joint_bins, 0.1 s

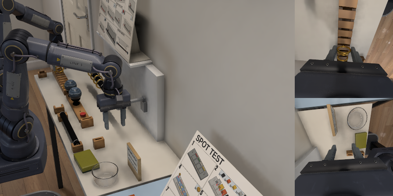R joints -31 11 -58 90 -9 76 -114, 392 -406 180, -1 0 -100, -100 -1 1, 50. L joints 5 9 -27 105 -15 57 67, 353 427 73, 0 0 -100, -100 -2 0, 46. Torso joints 406. Base. Camera 32 -1609 954, 33 82 -47, 92 -38 -2

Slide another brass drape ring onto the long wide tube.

128 128 128 128 128 128 128 117 122 120 131 121 124 144 134 93 128 128 128 128
